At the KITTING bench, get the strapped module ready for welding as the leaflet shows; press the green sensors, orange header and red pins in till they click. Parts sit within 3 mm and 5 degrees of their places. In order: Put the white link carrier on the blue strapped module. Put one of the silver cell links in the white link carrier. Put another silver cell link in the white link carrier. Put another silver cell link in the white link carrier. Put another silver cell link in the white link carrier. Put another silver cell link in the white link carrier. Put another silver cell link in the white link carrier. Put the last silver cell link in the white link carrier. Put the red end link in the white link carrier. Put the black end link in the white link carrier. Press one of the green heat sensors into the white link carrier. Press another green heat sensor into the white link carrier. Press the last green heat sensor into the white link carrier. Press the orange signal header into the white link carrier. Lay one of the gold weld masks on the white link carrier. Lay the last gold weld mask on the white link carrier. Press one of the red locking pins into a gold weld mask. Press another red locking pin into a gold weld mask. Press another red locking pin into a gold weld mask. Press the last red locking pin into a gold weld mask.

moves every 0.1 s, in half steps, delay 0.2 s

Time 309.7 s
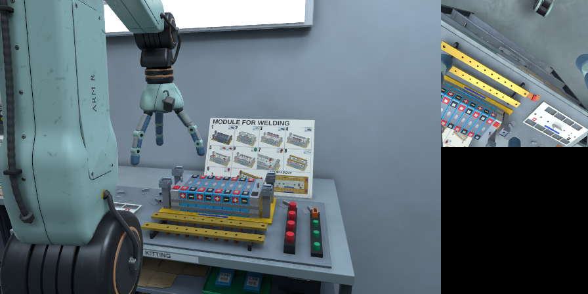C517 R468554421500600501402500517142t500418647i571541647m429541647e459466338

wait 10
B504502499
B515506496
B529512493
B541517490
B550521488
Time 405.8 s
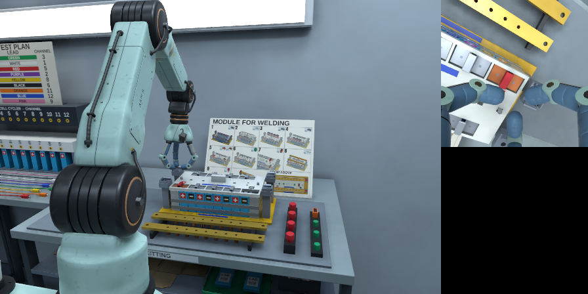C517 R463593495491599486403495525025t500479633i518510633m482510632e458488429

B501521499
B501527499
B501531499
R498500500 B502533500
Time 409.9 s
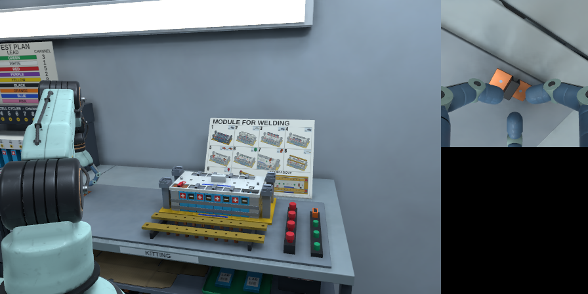C517 R363625537500600500525500597028t500478633i519511633m481511632e392530462

R500526500
R500518498
hold
hold
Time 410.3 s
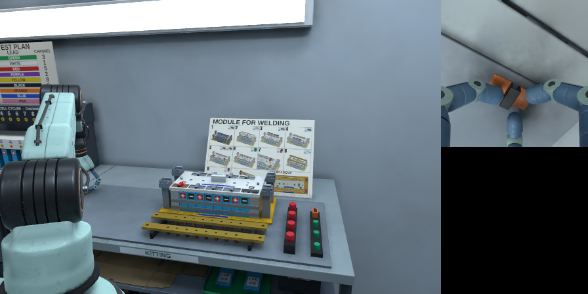C517 R363631537500600500525500597028t500478633i519511633m481511632e392533463

Rt500505500i495497500m504497500
hold
Rt500505500m504497500
Rt500504500i495497500m504498500
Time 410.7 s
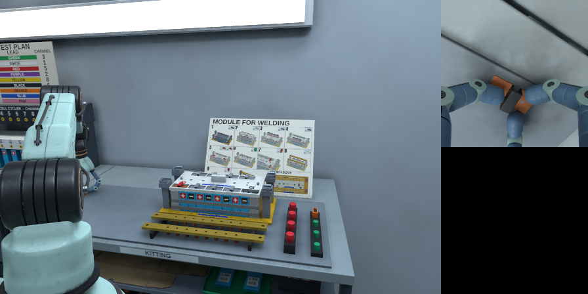C517 R363631537500600500525500597023t500481633i517510633m483510633e392533463

Rt500499500i499500500m504498500
Rt500501499i497498498m502499499
Rt500503497i495496496m504497496
Rt500507495i492495494m507495494
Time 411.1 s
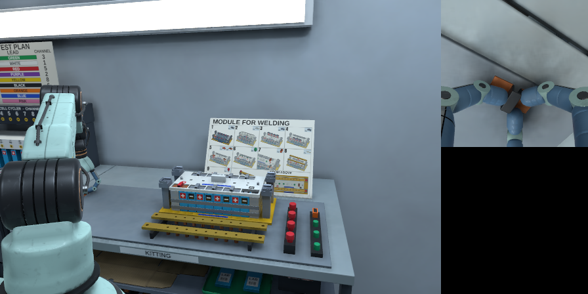C517 R363631537500600500525500597017t500482633i514508633m487508633e392533463

Rm506495495
Rt500508496i495495496
Ri497494497
Rm503494498
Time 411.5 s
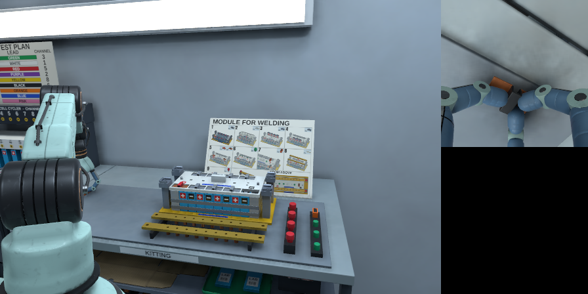C517 R363631537500600500525500597011t500483632i509508630m490508630e392533463

Rt500507497m502494498
R500498500
R502484500t500507496i498493497
R511468496
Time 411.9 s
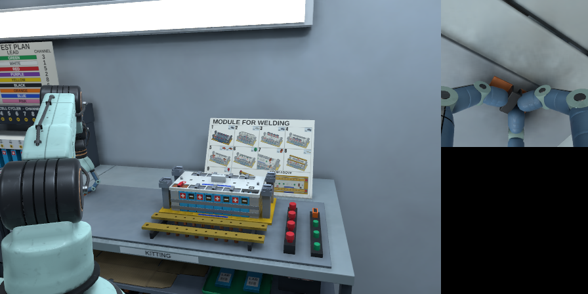C517 R363631537500600500525500597010t500484632i509508631m491508631e392533463

R533448486500508498500
R559430480500516498500i499493497m501493497
R584428470500522500500
R599438463500528500500
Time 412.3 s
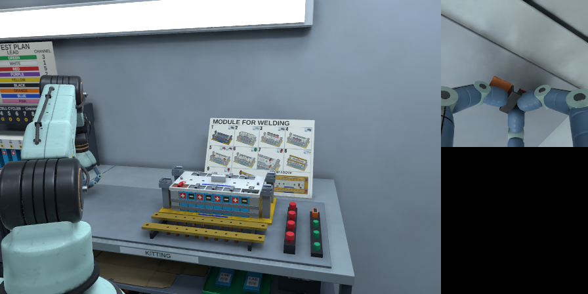C517 R368623535500600501529499596010t500484632i509507631m491507631e394526461

R610446460500532500500i495495496m505496496
R612454460498534500500
R615460458498534500500
R617464459498534498500
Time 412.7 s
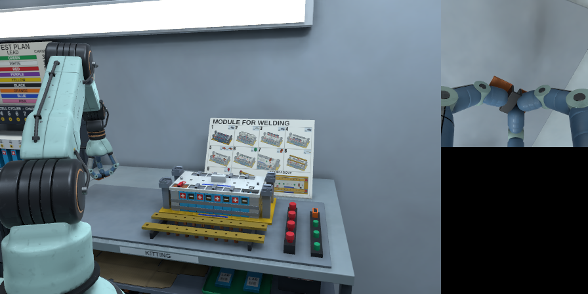C517 R390610527500600502548499588010t500484632i508507631m491508631e406507453

R617468459498534498500i497494496m502495497
R619472457500534500500
R619476457500534500500
R621478458500536498500
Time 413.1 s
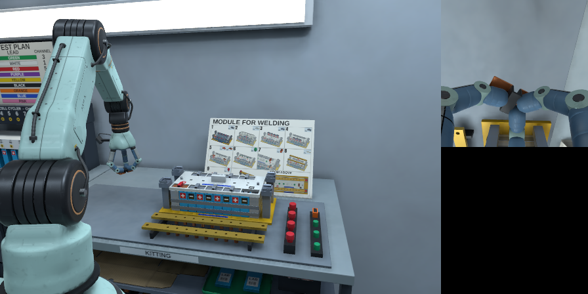C517 R415602518500600502569499573009t500484632i507508630m492508630e418494445

R617480459498536498500
R619482459498536500500
R619486459500534500500
R619486457500534498500
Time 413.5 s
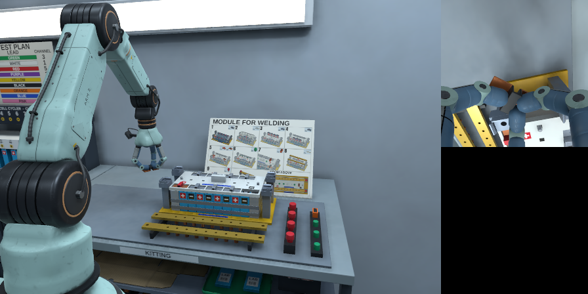C517 R441598509501600502586499552009t500484632i507508630m492508630e429487436

R619490457500536498500
R619492459500536500500
R621494460500534500500
R621496460500534498500
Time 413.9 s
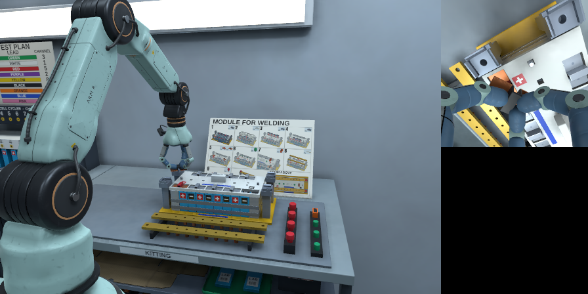C517 R467595499501600503596499527009t500484632i507508630m492508630e438484431

R619500457500534498500
R619504457500536500500
R621512460500536500500
R617518459500534498500
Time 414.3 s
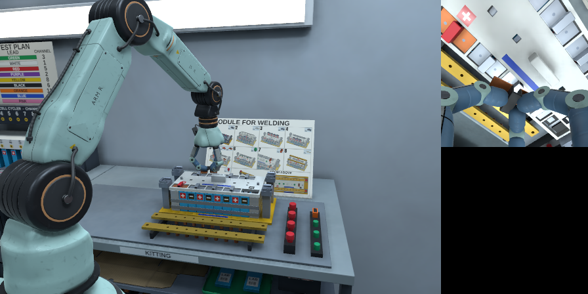C517 R494594490501600503600499501009t500484632i507508630m492508630e448486428

R606530463500528498500
R588540469500522498500
R555542481
R524534493
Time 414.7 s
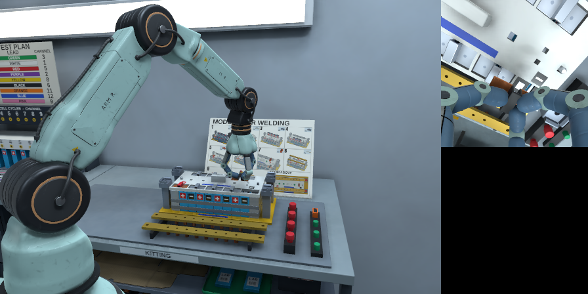C517 R518600481501600503598500478009t500484632i507508630m492508630e461491428

R506520499500500498500
hold
hold
hold
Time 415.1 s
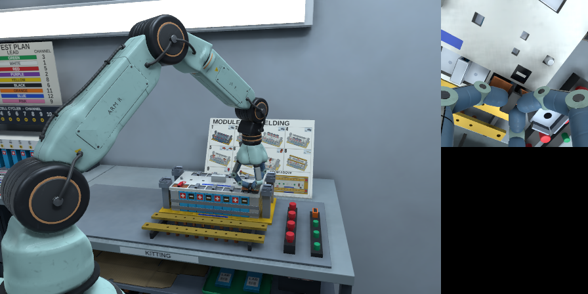C517 R523606479502600503597499475009t500484632i507508630m492508630e466496429

R498502500498500500500
R498506500496500497500
R498510500495500497500
R500512500
R500512500
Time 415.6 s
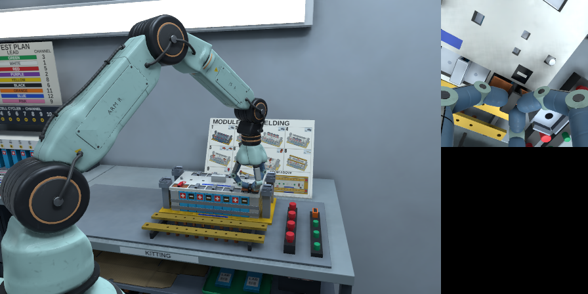C517 R523606479503600502597498475009t500484632i507508630m492508630e466496429

R500510500
R500508500
hold
hold
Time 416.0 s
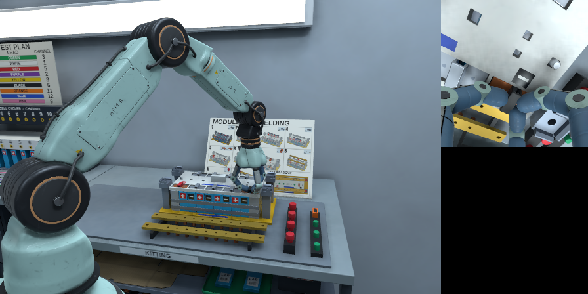C517 R523609479503600500597497475009t500484632i507508630m492508630e467498431

Rt500505497i498496497m502496498
Rt500502499i499499499m501499499
Rt500499500i501501500m499501500
Rt500497500i503502500m497502500
Rt500495500i504502500m495502500
hold
Rt500499500i505502501m496501501
Ri505501502m496501502
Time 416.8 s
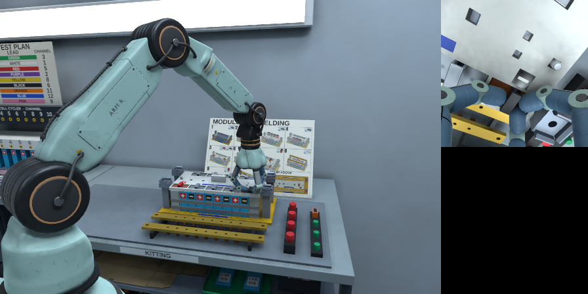C517 R523609479503600500597497475015t500481632i509509630m490509630e467498431

R500498500i505501502
R500486500m497500501
R502468498500502500500t500498500i506501501m496501501
R520446492500512500500i504501500m496501501
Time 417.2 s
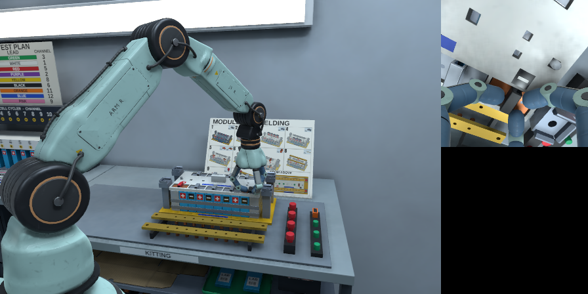C517 R523609479503600500597497475021t500479632i514511631m486510631e467498431

R542438482502526502500i503500500
R574458468502548502500
R601490458500566502500
R611516456500574502500
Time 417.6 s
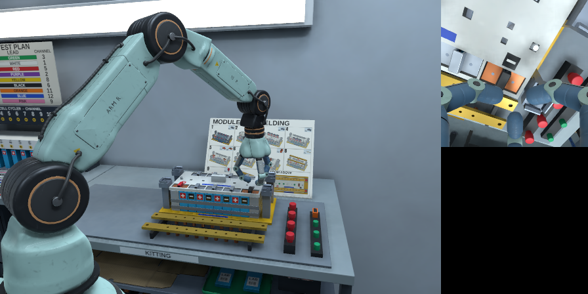C517 R527599477503600501594498465028t500478632i519511632m482511632e467495427

R611534458500574502500
R605550458500568500500
R596564461500562500500
R578576469500550500500
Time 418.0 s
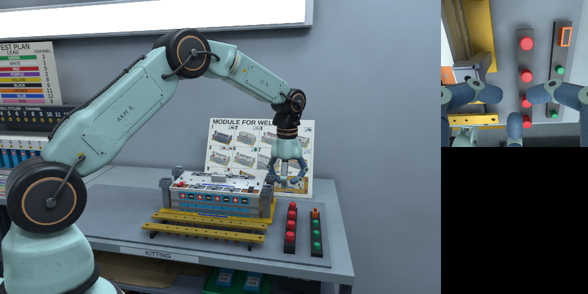C517 R550600468500600500563500423029t500477632i519511632m481511632e481506425

R556582477500536498500
R533568488500520498500
R513544497
R502522500
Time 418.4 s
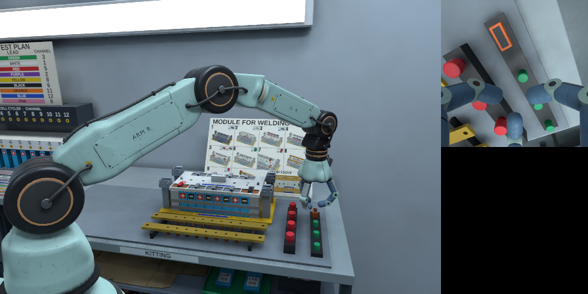C517 R567616460499600500530500405029t500477632i519511632m481511632e494524423

R498508500
hold
hold
R500514500
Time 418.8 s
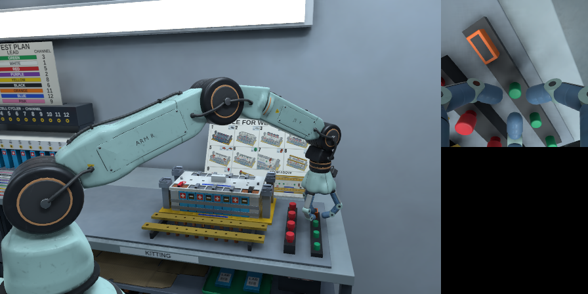C517 R569622460500600500527500404029t500477632i519511632m481511632e496528424

R500526498
R500530498
R500526500
R500518500
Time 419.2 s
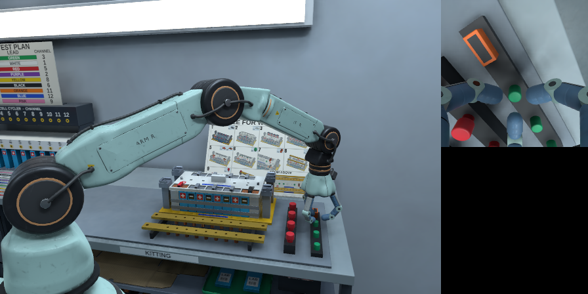C517 R569625459500600500527500404029t500477632i519511632m481511632e496529424

hold
hold
Rt500506500i496498500m504497500
hold
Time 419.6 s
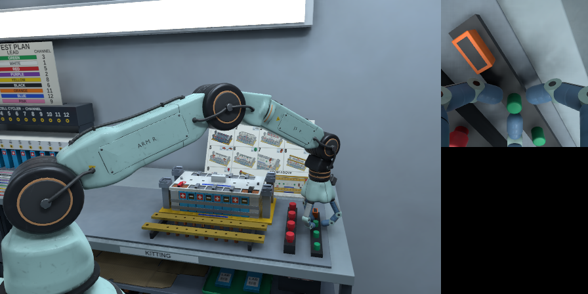C517 R569628459500600500527500404029t500477632i519511632m481511632e497531424

hold
Rt500504500i496498500m504498500
Ri496498500m504498500
Rt500503500m504498500
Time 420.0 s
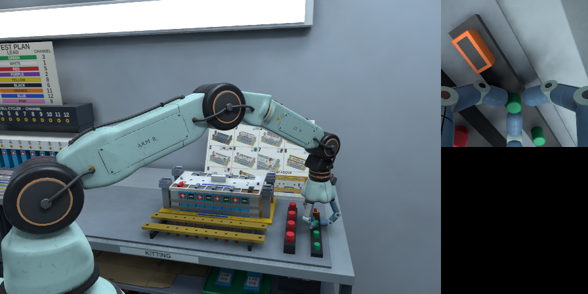C517 R569628459500600500527500404019t500483632i516509632m485509632e497531424

Rt500504500i496498500m502499500
Rt500499500i496498500m499500500
R500500500t500500499i500499500m501499499
Rt500506496i493496495m509494494
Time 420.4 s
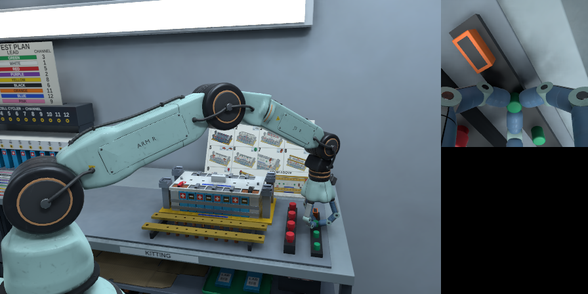C517 R569628459500600500527500404012t500486633i512507633m487508633e497531424

Rt500511492i488493489m515491488
Rt500511493i487492489m515491489
Rm514492489
Ri487493490
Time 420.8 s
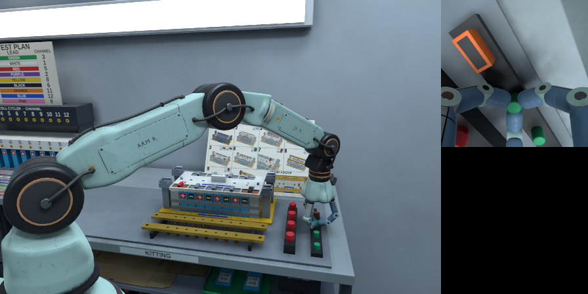C517 R569628459500600500527500404010t500487632i511506632m488507632e497531424

hold
hold
R500484500
R498464502
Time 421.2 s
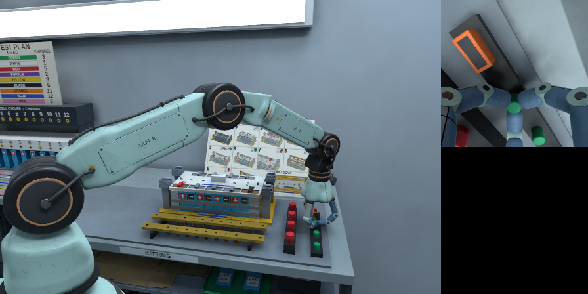C517 R569628459500600500527500404010t500487632i511506632m488507632e497531424

R489434506
R477410512
R453402521
R430408532t500511492i485492487m516490487
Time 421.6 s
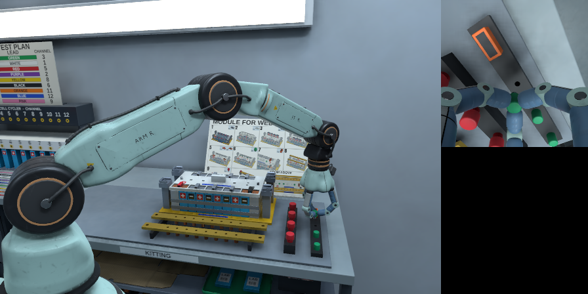C517 R567618460500600501527501404010t500487632i511506632m488507632e495526424

R409422543t500511493i486492489m515491489
R398440548t500512492i484491487m517490487
R391456551t500513491i483490485m519489485
R387468554t500514490i482490484m519488483
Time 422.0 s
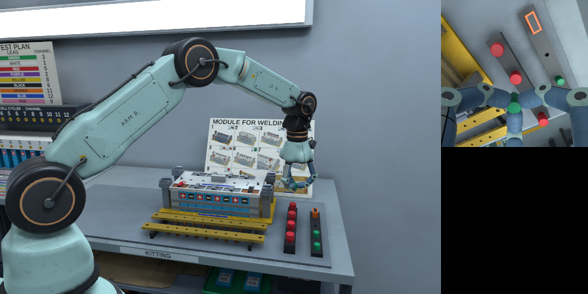C517 R551599468501600501527501404010t500487632i511506632m488507632e483508425

R386478556
R384486556
R382494555
R386498556
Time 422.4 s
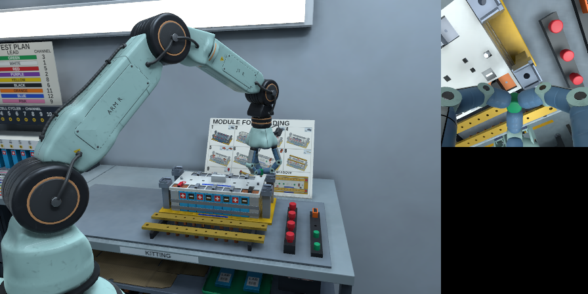C517 R527593480500600501527500404010t500487632i511506632m488507632e468496427

R386504556
R386510556500500500500t500513491i483491485m517489485
R384516556i482490484m518489484
R387522554i483491485m518489485
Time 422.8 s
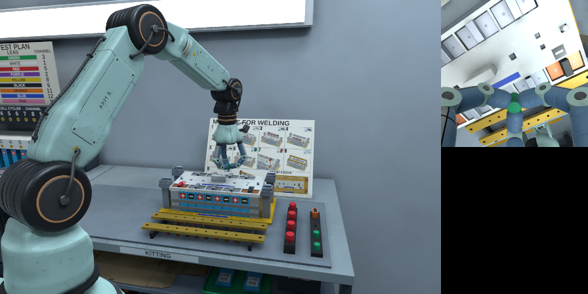C517 R502593492500600500527500404010t500487632i511506632m488507632e455491430

R396530548t500510493i486492488m515491488
R409536544t500512492i484491487m517490486
R441536529t500513490i482490484m518489484
R473530513t500514490m519488483
